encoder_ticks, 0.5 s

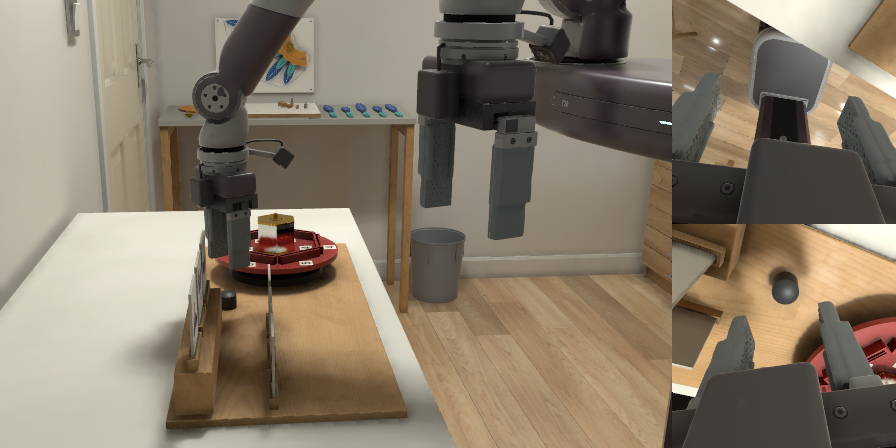R joints 27 52 43 51 1 35 -39, 472 -395 91, -1 1 -100, 20 -98 -2, 52. L joints -16 22 20 108 0 30 16, 404 89 273, 0 0 -100, 0 -100 0, 94. Torso joints 846. Base. Camera 771 620 444, -40 -87 -28, -91 41 1
2353,2639,2537,2623,2055,2452,1607,52,1865,2293,2272,3281,2047,2394,2232,94,846,0,0,2048

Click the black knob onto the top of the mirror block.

2350,2672,2535,2605,2055,2431,1610,49,1865,2294,2272,3280,2048,2395,2231,94,846,0,0,2048
